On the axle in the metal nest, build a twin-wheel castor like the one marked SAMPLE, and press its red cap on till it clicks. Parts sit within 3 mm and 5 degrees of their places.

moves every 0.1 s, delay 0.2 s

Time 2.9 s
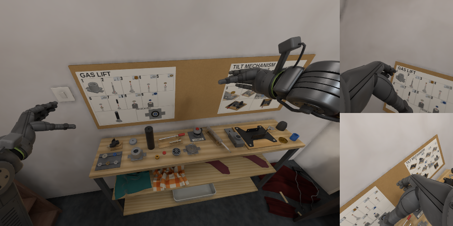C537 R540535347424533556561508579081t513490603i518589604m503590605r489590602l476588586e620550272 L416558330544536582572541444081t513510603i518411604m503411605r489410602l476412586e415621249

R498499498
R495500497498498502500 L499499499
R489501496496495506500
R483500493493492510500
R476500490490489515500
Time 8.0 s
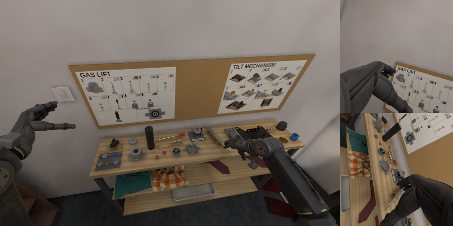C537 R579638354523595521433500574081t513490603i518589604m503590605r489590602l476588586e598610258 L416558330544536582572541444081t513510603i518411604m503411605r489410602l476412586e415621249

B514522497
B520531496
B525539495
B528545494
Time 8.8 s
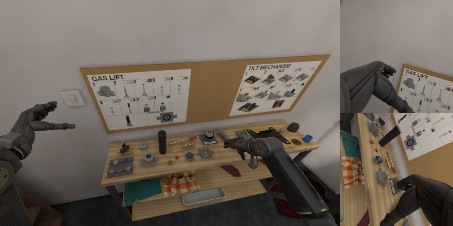C537 R579638355523595521433500574081t513490603i518589604m503590605r489590602l476588586e598610258 L416558331544536582572541444081t513510603i518411604m503411605r489410602l476412586e415621249

B535555493
B534553493
B531549493
B527543494
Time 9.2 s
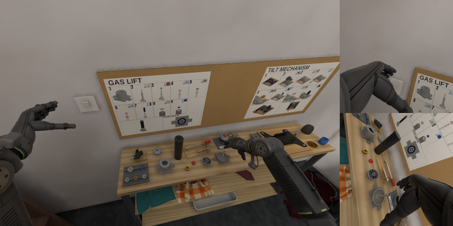C537 R579638354523595521433500574081t513490603i518589604m503590605r489590602l476588586e599610258 L416558330544536582572541444081t513510603i518411604m503411605r489410602l476412586e416621249

B523536495
B518529496
B513520498
B507511499
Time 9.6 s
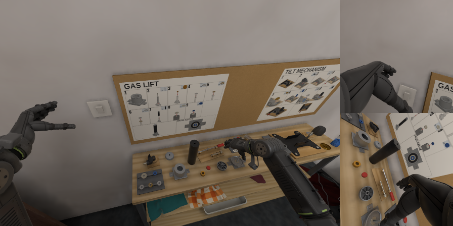C537 R580637354523595521433500574081t513490603i518589604m503590605r489590602l476588586e599610258 L416558330544536582572541444081t513510603i518411604m503411605r489410602l476412586e416621249

hold
hold
hold
hold
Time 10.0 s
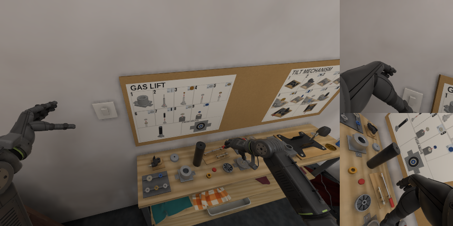C537 R580638354523595521433500574081t513490603i518589604m503590605r489590602l476588586e599610257 L417558330544536582572541444081t513510603i518411604m503411605r489410602l476412586e416621249

hold
hold
hold
hold
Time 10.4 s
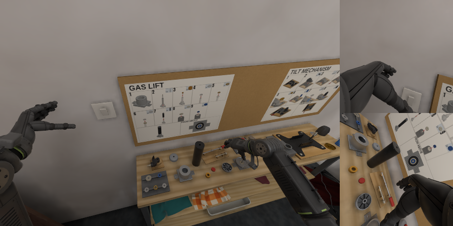C537 R579638355523595521433500574081t513490603i518589604m503590605r489590602l476588586e598610258 L416558330544536582572541444081t513510603i518411604m503411605r489410602l476412586e415621249

hold
Rr500499500
Ri501500500m501500500r500483501l501493503
Ri502500500r501456489l503469505
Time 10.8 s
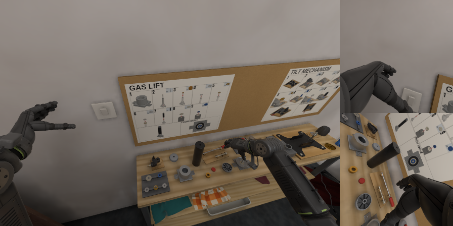C537 R579638354523595521433500574081t513490603i518589604m503590605r489590602l476588586e598610258 L416558330544536582572541444081t513510603i518411604m503411605r489410602l476412586e415621249

Rm502500500r502447464l506449488
Rr502465455l505455464
Rr501488467l505479461
Rl501497477
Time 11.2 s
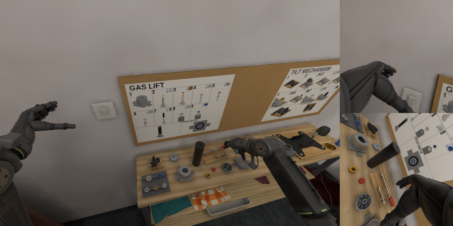C537 R579638354523595521433500574081t513490603i519589604m505590605r490545590l477554590e598610258 L416558330544536582572541444081t513510603i518411604m503411605r489410602l476412586e415621249

Rr500500496
R500500499t500502501i500494501m500497500l500500498
R499507499t500505501i500492501m500495500
R499516498i500493501m500495500l500500499
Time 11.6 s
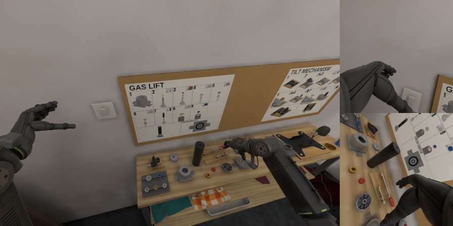C537 R579638354523595521433500574081t513489603i520589604m505590605r491533557l483533552e598610258 L416558330544536582572541444081t513510603i518411604m503411605r489410602l476412586e415621249

R499530497t500506501m500495500
R499540497t500505500m500495500
R499544497t500512502i500495501m500495501r500501499l500500499
R499541497t500501500i500499500m500498500r500501500
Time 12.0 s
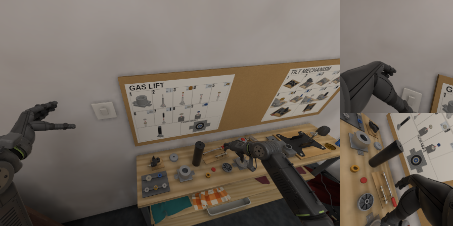C537 R579643354523595521433500574075t513495604i520581606m505584605r492533556l482533550e597611257 L416558330544536582572541444081t513510603i518411604m503411605r489410602l476412586e415621249

R500532497t500509501i500496500m500495500r500500499
R500523498t501519499i500491500m500490499r500500498l500500498
R500512499t500496499i500502499m500501500r500500501l500500501
Rr500500501l500500501
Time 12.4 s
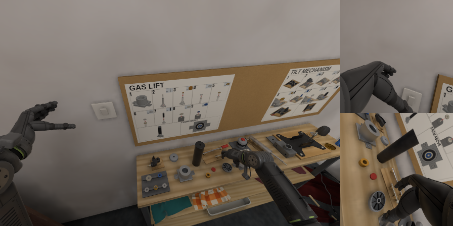C537 R579658354523595521433500574064t513502605i520578606m505579605r492534555l482533550e593615255 L416558330544536582572541444081t513510603i518411604m503411605r489410602l476412586e415621249

hold
hold
hold
R500506499
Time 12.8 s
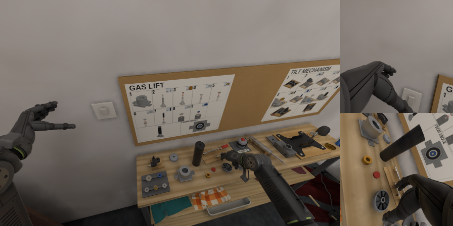C537 R579661354523595521433500574068t513499605i520579605m505580605r492534555l482533550e593615255 L416558330544536582572541444081t513510603i518411604m503411605r489410602l476412586e415621249

R500514499
R500521500
R500523500
R499520499
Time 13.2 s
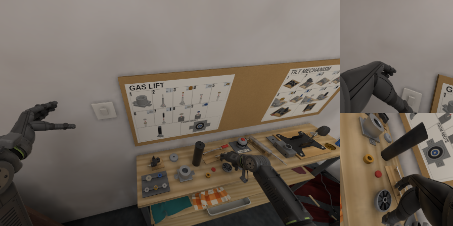C537 R579664354523595521433500574069t513498604i520580605m505580605r492534555l482533550e592616255 L416558330544536582572541444081t513510603i518411604m503411605r489410602l476412586e415621249

R499515499
R499508499e494504501
R500503499
hold
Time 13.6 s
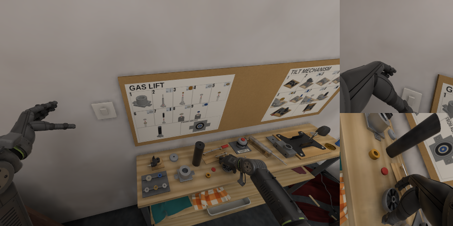C537 R579671354523595521433500574069t513498604i520580605m505580605r492534555l482533550e590617256 L416558330544536582572541444081t513510603i518411604m503411605r489410602l476412586e415621249

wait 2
Rt500505500i500493500m500495500
hold
Rt500505500i500494500m500495500
Rt500505500i500494500m500495500
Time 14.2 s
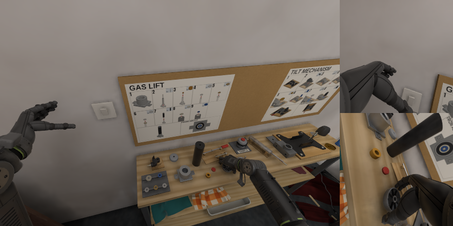C537 R579672354523595521433500574067t513499604i520578605m505579605r492534555l482533550e589618256 L416558330544536582572541444081t513510603i518411604m503411605r489410602l476412586e415621249

Rt500505500i500494500m500495500
Rt500505500i500494500m500495500
Rt499500500i501500500m500495500
Rm500495500
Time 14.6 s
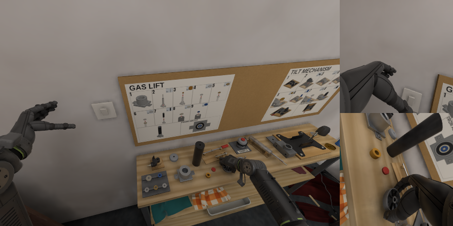C537 R579672354523595521433500574053t513506604i520569605m505572605r492534555l482533550e589618256 L416558330544536582572541444081t513510603i518411604m503411605r489410602l476412586e415621249

Rt500504500i500498500m500499499
Rt501515499i499493500m500496499r500500498l501500499
Rt502523497i499489499m500492498l501500498
Rt502524497i499488499m500489498r500500497
